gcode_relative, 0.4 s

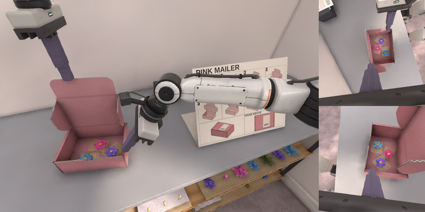R 435 93 85, -3 51 -86, 100 6 0, 0. L 541 243 293, 1 0 -100, -100 -6 -1, 0. Base. Camera 153 -4 501, 76 -3 -65, -4 -100 0

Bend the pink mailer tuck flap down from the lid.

T1 G91 G1 X-0.3 Y0.1 Z0.1 A0.2 B-0.1 C0.1 S0.0
T2 G91 G1 X-34.3 Y-2.1 Z-9.1 A0.1 B0.1 C0.1 S0.0
